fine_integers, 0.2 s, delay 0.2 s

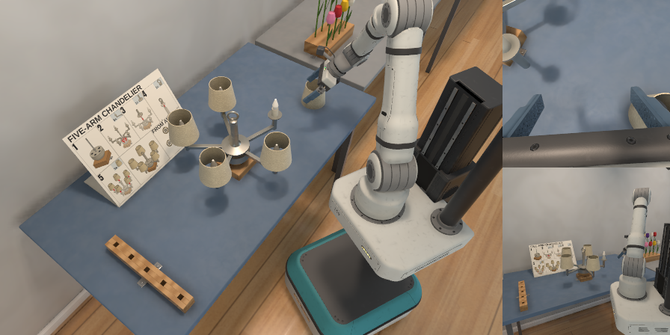R 21 -487 190, 50 -38 -78, -61 -79 -1, 110. Base. Camera 676 426 1157, -25 -56 -79, -90 43 -2
2092,-48694,18974,26364,-9035,9219,11000,0,0,0

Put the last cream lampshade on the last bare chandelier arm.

-5134,-54723,15987,24106,-12519,8398,11000,-3,-1,0
